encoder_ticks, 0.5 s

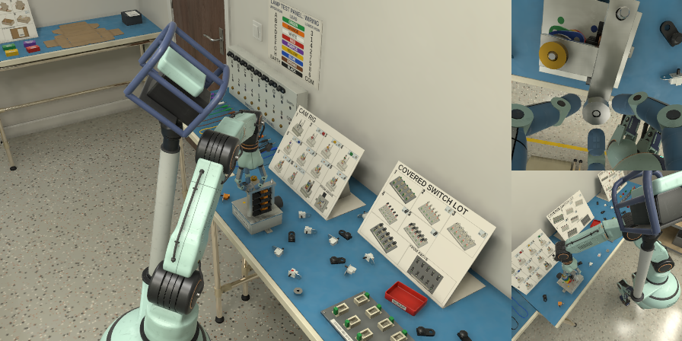R joints -69 27 79 -10 70 154, 201 511 193, -1 0 -100, 14 -99 0, 35, tips 0 -26 147, 22 13 146, -22 12 146. Torso joints 189. Base. Camera 88 -1042 1284, 7 83 -55, 100 -9 -1
1266,2359,2952,1935,2841,3801,35,0,-26,147,22,13,146,-22,12,146,189,0,0,2048

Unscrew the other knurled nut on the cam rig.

1267,2362,2961,1932,2831,3805,21,0,-21,147,14,8,147,-14,8,147,189,0,0,2048
